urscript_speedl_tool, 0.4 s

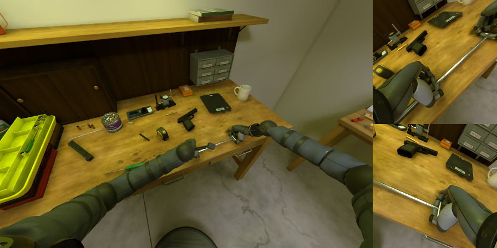R 265 621 470, -24 97 -9, -36 0 93, 0, tips 19 37 105, 19 55 106, 7 44 63, -10 42 56, -22 42 51. L 49 615 378, 25 97 2, 8 0 -100, 0, tips 26 -36 105, 19 -52 108, 7 -45 62, -10 -42 56, -22 -42 51. Head 3 46. Camera 615, 0 72 69, 100 0 0

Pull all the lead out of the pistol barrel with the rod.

speedl(in_tool([0.007, 0.000, 0.002, 0.00, 0.00, 0.00]), a=5) # right
rq_move(255) # right
set_thumb([0.002, -0.006, 0.003]) # right
set_index([-0.002, 0.006, 0.007]) # right
set_middle([0.000, 0.004, -0.001]) # right
set_ring([0.000, 0.003, -0.001]) # right
set_little([0.000, 0.000, 0.000]) # right
speedl(in_tool([0.000, 0.000, 0.000, 0.00, 0.00, 0.00]), a=5) # left
rq_move(255) # left
set_thumb([0.007, 0.006, 0.004]) # left
set_index([-0.003, -0.010, 0.010]) # left
set_middle([0.000, 0.000, 0.000]) # left
set_ring([0.000, 0.000, 0.000]) # left
set_little([0.000, 0.000, 0.000]) # left
set_head([0.00, 0.00])
